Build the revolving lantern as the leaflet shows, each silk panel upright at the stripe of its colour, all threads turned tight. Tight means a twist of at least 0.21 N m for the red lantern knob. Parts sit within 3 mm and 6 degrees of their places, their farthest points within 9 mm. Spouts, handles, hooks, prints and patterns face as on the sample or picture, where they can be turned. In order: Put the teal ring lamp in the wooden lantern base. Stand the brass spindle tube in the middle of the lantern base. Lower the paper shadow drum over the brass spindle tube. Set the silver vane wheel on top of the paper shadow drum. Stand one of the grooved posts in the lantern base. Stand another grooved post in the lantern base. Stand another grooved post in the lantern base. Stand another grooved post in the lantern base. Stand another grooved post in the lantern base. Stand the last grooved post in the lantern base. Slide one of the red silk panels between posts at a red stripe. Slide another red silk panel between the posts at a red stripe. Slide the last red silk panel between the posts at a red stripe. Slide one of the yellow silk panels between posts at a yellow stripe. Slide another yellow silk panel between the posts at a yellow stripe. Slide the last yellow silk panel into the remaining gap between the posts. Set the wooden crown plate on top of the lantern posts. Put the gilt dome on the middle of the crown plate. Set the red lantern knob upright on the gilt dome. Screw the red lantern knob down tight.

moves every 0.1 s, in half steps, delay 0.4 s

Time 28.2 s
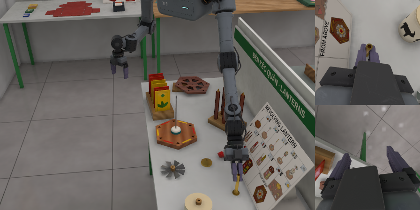C532 R434731715500600500423500564094e477677784 L573744501500571429400500499012e577668623

L491458508500502500500
L470448530500508500500
L451448550500514500500
L438450562500516500500
L433448566500518500500
L430446566500518500500
L432446567500518500500
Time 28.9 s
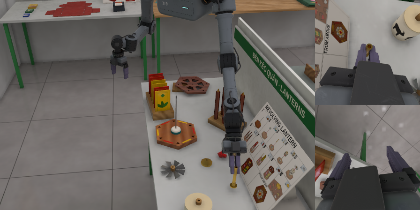C532 R435731715500600500423500564094e477677784 L569735506497571429400500503012e579673630

L432446567500518500500
L430448566499518501500
L430448566499518501500
L430446569500518500500
L432446567500518500500
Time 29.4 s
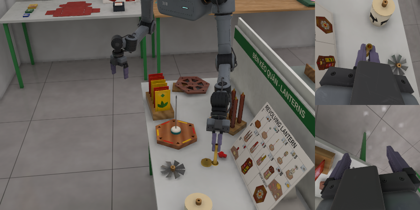C532 R434731715500600500423500564094e477677784 L551720524486571431402500520012e580680649

L430446566500520500500
L430448566500520500500
L430446566500518500500
L432446567500518500500
L432448567500518500500
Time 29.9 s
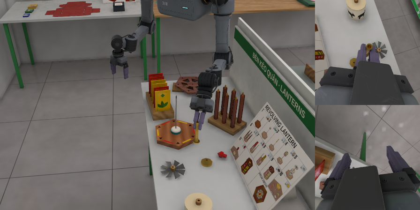C532 R434731715500600500423500564094e477677784 L532705543475571434407500536012e578683661

L432448567501518501500
L432446567501518501500
L432446567500518500500
L437450565500516500500
L449458551499514501500
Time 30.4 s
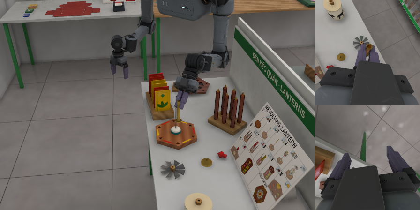C532 R434731715500600500423500564094e477677784 L513690562464571439414500551012e575684668

L463472536499510501500
L479486519
hold
hold
hold
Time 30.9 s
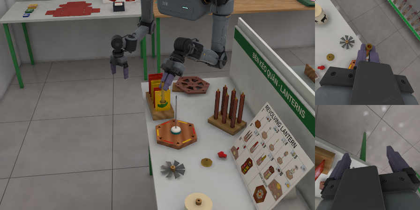C532 R434731715500600500423500564094e477677784 L497677579455570445423500563012e572684669

B500499501
B497492510
B491479527
B486465544
B483455555
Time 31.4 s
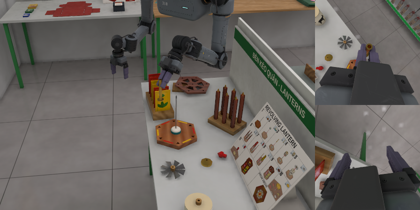C532 R434731715500600500423500564094e477677784 L495676580454570446423500564012e573684668

B482452559
B483455556
B487463546
B492477530
B497491512
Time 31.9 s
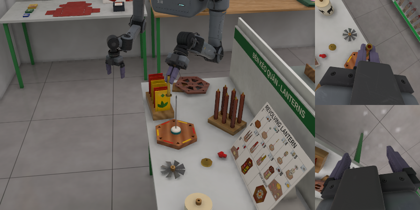C532 R427731716500600500414500552094e462677789 L507676592462570440415500553012e571684686

hold
hold
hold
hold
hold
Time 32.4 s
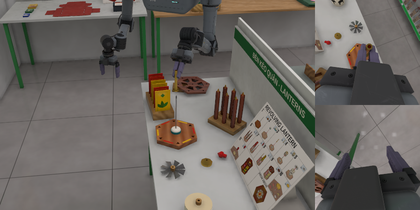C532 R420731716500600500409500541094e443677794 L514676602470570435409500542012e566684707

L500502500
L501510501
L503520500
L503522500
L501518501
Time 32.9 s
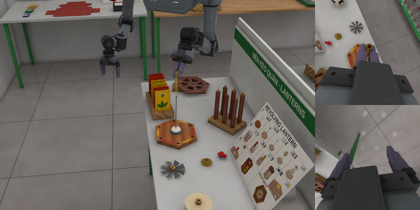C532 R420731716500600500409500541094e443677793 L514676602470570435409500542012e566684706

hold
hold
L500500500
hold
hold
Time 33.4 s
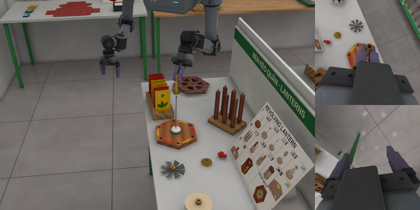C532 R420731716500600500409500541094e443677793 L515681602470570435409500542012e570684707

hold
L501500499
hold
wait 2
L500504500
L500508500501502499500
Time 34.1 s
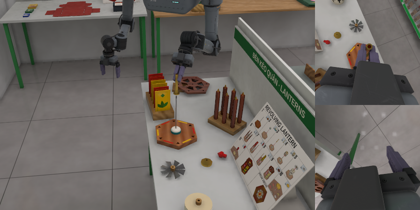C532 R420731716500600500409500541094e443677793 L515681602470570436409500542012e570684708

L500512500
L497512500
L500510500
L501510499
L500512500
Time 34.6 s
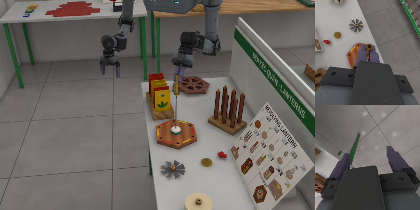C532 R420731716500600500409500541094e443677793 L515682602470571436410500543012e569684708

L499510501
L500504500
hold
hold
hold
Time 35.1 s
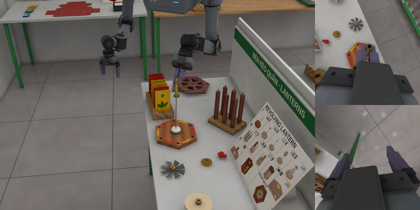C532 R420731716500600500409500541094e443677793 L515685602470571436410500543012e571684709

L500522500
L500546500
L501562501
L501570501
L500572500
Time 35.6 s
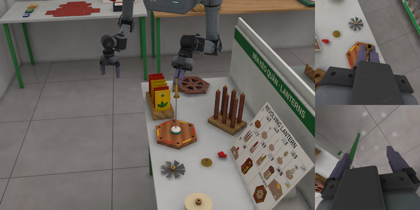C532 R420731716500600500409500541094e443677793 L515686602470571436410500543012e572684709

L500574500
L500572500
L501572501
L500572503
L500572500
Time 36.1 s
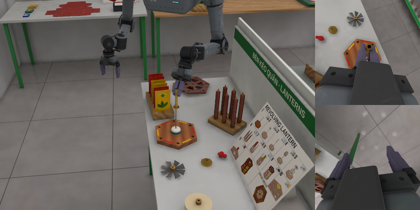C532 R420731716500600500409500541094e443677793 L515703602470571436410500543012e582682709

L500564500
L500552500
L500536500
L500522500501500501515
L500510500
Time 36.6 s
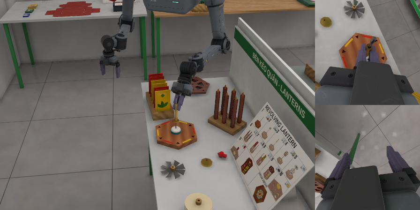C532 R420731716500600500409500541094e443677793 L515723602470571436410500543012e584682711

L501502501500500500500
hold
L500500500
hold
hold
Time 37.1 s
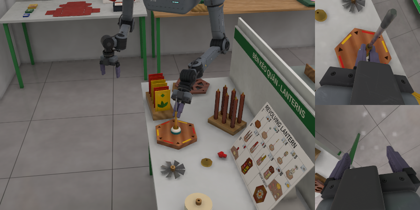C532 R420731716500600500409500541094e443677793 L515732602469571437410499543014e583682710

hold
L509484519
L517466536500500500514
L519448539
L514430530
L506414516
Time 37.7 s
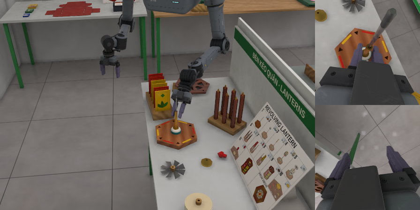C532 R420731716500600500409500541094e443677793 L515732602470571436410500543027e583682710

L501404504
L500400497
L500404497
L500424500
L500450500
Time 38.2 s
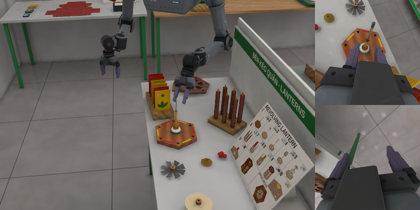C532 R420731716500600500409500541094e443677793 L519713610470571436410500543041e589680718

L499474499
hold
hold
hold
B502503496
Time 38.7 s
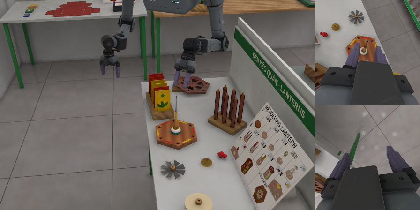C532 R420731716500600500409500541094e443677793 L519693610470571436410500543041e583682717

B506510486
B513521473
L503498497 B520531459
B526539447
L500498497 B530545438
B533549432
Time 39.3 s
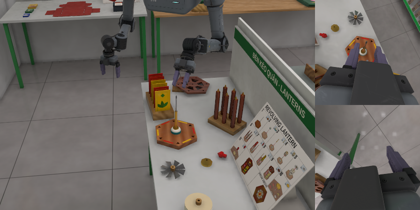C532 R421731716500600500410500543094e445677793 L517693609468571437410500545041e583682714

B535551429
B535551429
B533548433
B529543440
B525536449
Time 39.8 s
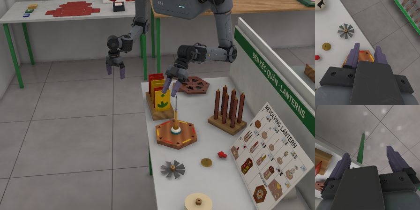C532 R429731714500600500419500558094e470677783 L504692590458571444420500560041e588682677

B519528461
B512519474
B505509488
hold
hold
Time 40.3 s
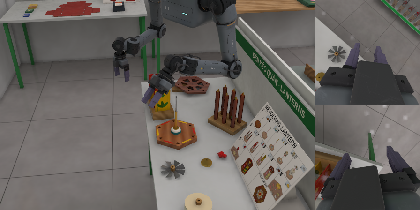C532 R439731707500600500438500578094e494677766 L478692568444571457439500579041e584682634

hold
hold
hold
hold
L514508479501496499500
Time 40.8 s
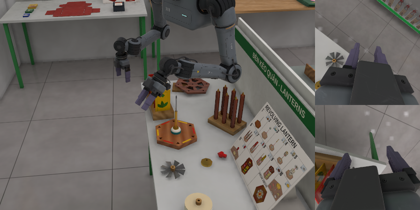C532 R440731706500600500441500581094e499677762 L473692565442571460443500582041e581682626

L528518453501490499500
L539526435501484499500
L549530423502482496500
L552532418503480494500
L551532416503480497500
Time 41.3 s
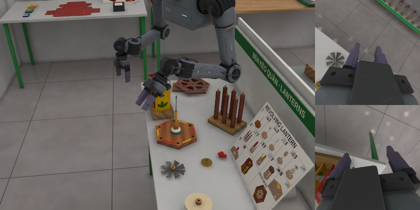C532 R440731706500600500441500581094e499677762 L474693563443571459442500581041e580682627

L551532416503480497500
L552532418503480497500
L551530416503480497500
L552532418503480497500
L552532418503480497500
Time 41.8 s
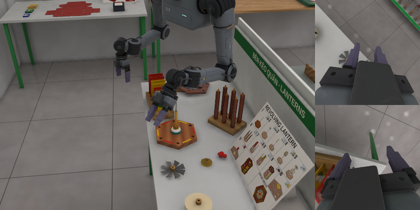C532 R440731706500600500441500581094e499677762 L487701542452574452429500571041e576683628

L552532418503480497500
L551532419503482497500
L552532418503482497500
L552532420504480496500
L552530420504480496500
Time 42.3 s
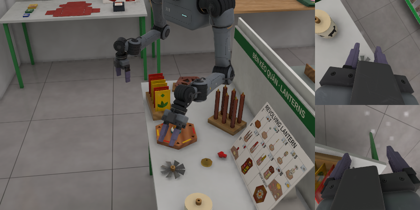C532 R440731706500600500441500581094e499677762 L501711519464577447417499556041e573683620

L551530419503480497500
L551532419504480499500
L551532422504480499500
L548530424503482497500
L538522441501486499500
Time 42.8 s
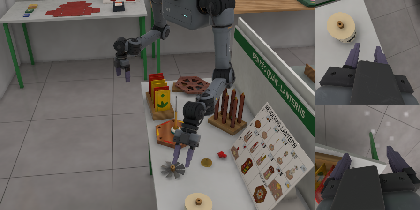C532 R440731706500600500441500581094e499677762 L515720497476580445408500540041e570681607

L526514460501490499500
L514510482
L503504494500498500500
L500500500
hold
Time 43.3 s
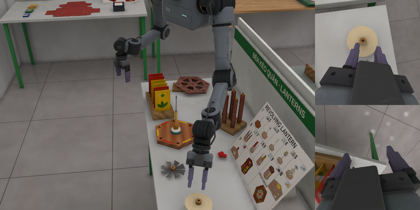C532 R440731706500600500441500581094e499677762 L528728476486582444403500524041e568675591

hold
hold
hold
L500500503
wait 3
L499512487500500500494
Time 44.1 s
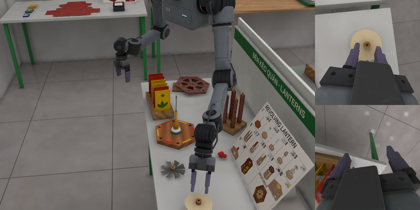C532 R440731706500600500441500581094e499677762 L530729473488582444402500521041e567674589

L495526477
L494530476
L495528480
L499522484
L498516489
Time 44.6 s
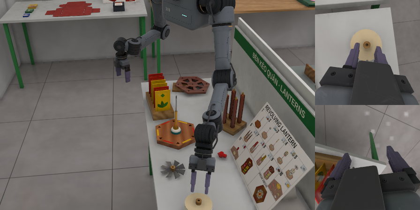C532 R440731706500600500441500581094e499677762 L530730473488582444402500521041e567673588

L497508494
hold
hold
L501500501500500500494
L500500500
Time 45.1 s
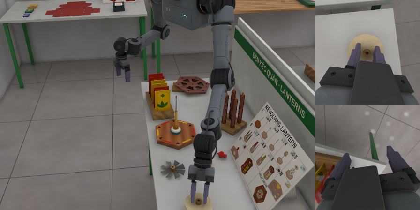C532 R440731706500600500441500581094e499677762 L529737467488582444402500521035e563670581

hold
hold
hold
L500500500500500500494
hold
L500500500500500500494
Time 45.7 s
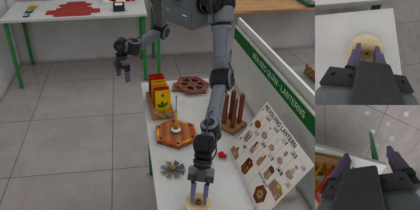C532 R440731706500600500441500581094e499677762 L529737467488582444402500521034e563669581

hold
hold
hold
L500500500500500500494
hold
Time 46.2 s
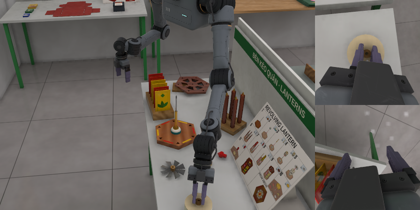C532 R440731706500600500441500581094e499677762 L529737467488582444402500521021e563669581

hold
L499480501
L494462508500502500500
L479462527500506500500
L459470550500510500500
L449474565500512500500
L447476567500512500500
L456480553500510500500
L470486535500506500500
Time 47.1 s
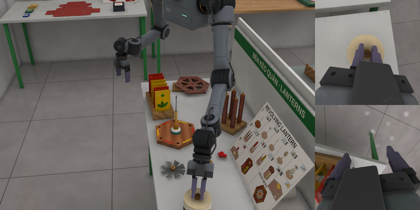C532 R440731706500600500441500581094e499677762 L527731470487582444403500523021e564672585

L486492518
hold
L500500500
hold
B500499501
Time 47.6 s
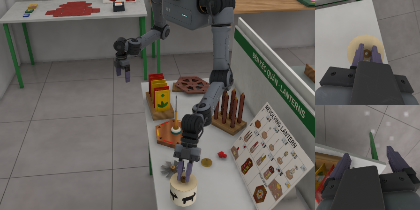C532 R440731706500600500441500581094e499677762 L515725485482582446405500532021e566677596

B497492506
B493480516
B489467526
B486456535
B484448541
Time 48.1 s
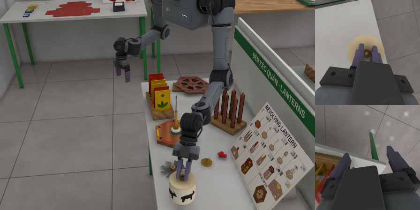C532 R440731706500600500441500581094e499677762 L515725486482582446405500532021e566677596

B483444544
B483445544
B485449541
B487457535
B490468526
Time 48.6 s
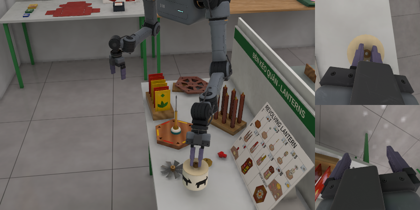C532 R430731716500600500432500573094e484677777 L531725507489582444402500520021e568677619

B494481516
hold
hold
hold
hold
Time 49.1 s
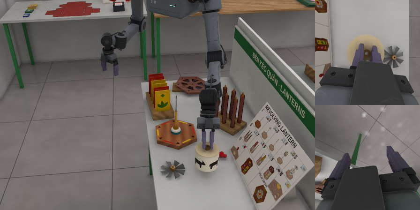C532 R418731726500600500423500563094e461677793 L546725532496582443400500507021e568677650

hold
hold
hold
L480484510500504500500
L458466522500506500500
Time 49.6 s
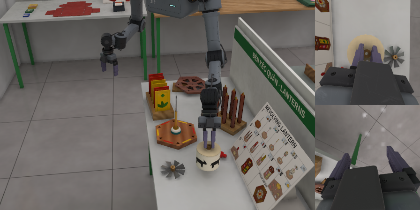C532 R418731725500600500422500563094e460677794 L546725532496582443400500507021e568677651

L441452530500508500500
L432442535500512500500
L430438542500512500500
L431438549500512500500
L436438555500512500500
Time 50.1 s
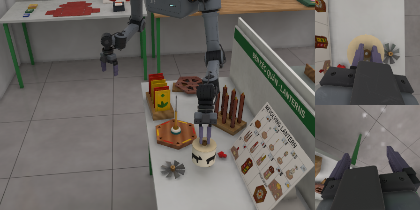C532 R418731725500600500422500563094e460677794 L540720535495582443400500510021e567678653

L443438560501512501500
L450438564501512501500
L454438569500512500500
L461438573500512500500
L471440575500512500500
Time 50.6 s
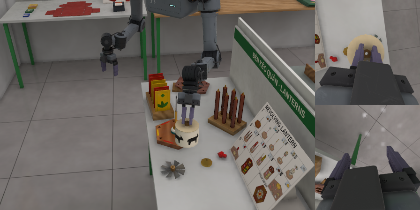C532 R418731725500600500422500563094e460677794 L522702549488582444402500521021e563681659

L479440578501512499500
L488440582501512499500
L496444585500512500500
L501452588500514500500
L511476593501514499500
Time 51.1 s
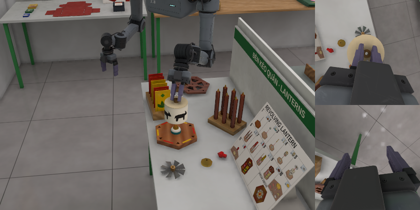C532 R418731725500600500422500563094e460677794 L511685569482582445405500532021e557683669

L517504590503512500500
L514536563501510501500e527492589
L508558530e546492566
L505568509e549492545
L501570501e548494529
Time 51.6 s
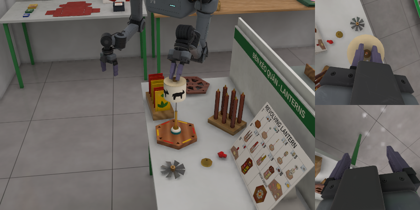C532 R418731725500600500422500563094e460677794 L512673593475582448410500544021e549683686

L499562501e549496515
L500548500
L500526500
hold
hold
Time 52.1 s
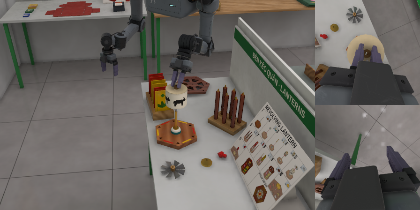C532 R418731725500600500422500563094e460677794 L514690600473582449411500546021e560681703

L500500500
hold
L500506500
L500510500499502499500
L501510499
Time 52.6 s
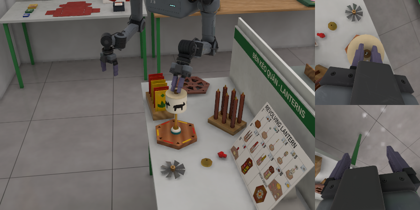C532 R418731725500600500422500563094e460677794 L513695600473582449411500546021e566681703

L501510499
L500512500
L500512500
L500512500
L500510500
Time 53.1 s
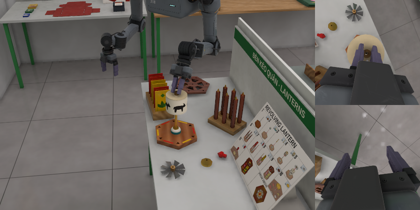C532 R418731725500600500422500563094e460677794 L514697600473582449412501547021e569681703

hold
hold
hold
hold
hold
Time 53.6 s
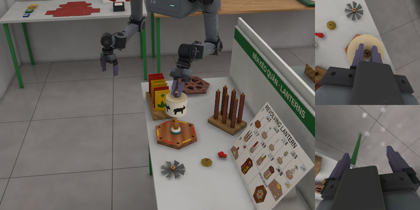C532 R418731725500600500422500563094e460677794 L514700600473582449412501547021e572680702

L500498497
hold
L499500499
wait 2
L501522499
L501544499
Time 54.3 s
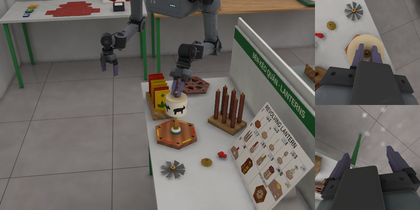C532 R418731725500600500422500563094e460677794 L514700599473582449412500547021e570681703

L501560499
L501586501503500497504
L503606500
L496500501500500500500
hold
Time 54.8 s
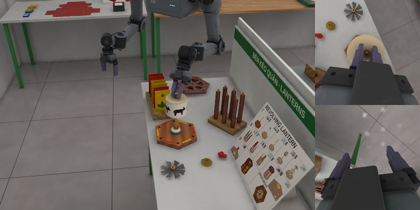C532 R418731725500600500422500563094e460677794 L513702599472581448412500547022e575680702

hold
hold
L499498501
L500500500499500501500
L500506500497500503500
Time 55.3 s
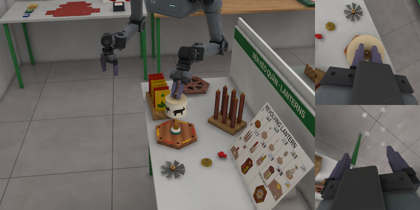C532 R418731725500600500422500563094e460677794 L513702599472580447412501547021e579679701

L500510503
L501510501497498503500
L501510501
L501512501500500500500
L499512501
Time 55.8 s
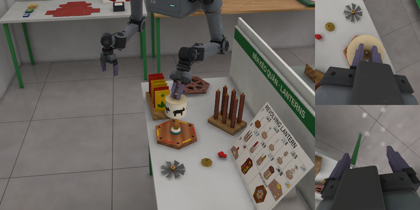C532 R418731725500600500422500563094e460677794 L513703600471579446412500547021e580679701

L499510499
L500512500
L500512500
L500512500
L500510500
